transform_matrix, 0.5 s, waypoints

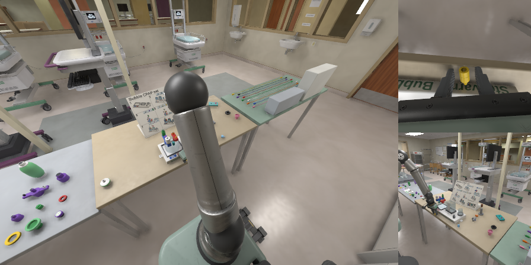R 450 -82 17, 25 5 -97, -21 98 -1, 37. Base. Camera 2 107 706, 61 -38 -69, -52 -85 0
matrix: -0.945 -0.207 0.252 0.450 -0.201 0.978 0.047 -0.082 -0.256 -0.006 -0.967 0.017; gripper: 0.037
base: 0.000 0.000 0.000

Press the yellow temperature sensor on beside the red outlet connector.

matrix: -0.944 -0.215 0.252 0.450 -0.209 0.977 0.050 -0.082 -0.257 -0.006 -0.966 0.015; gripper: 0.000
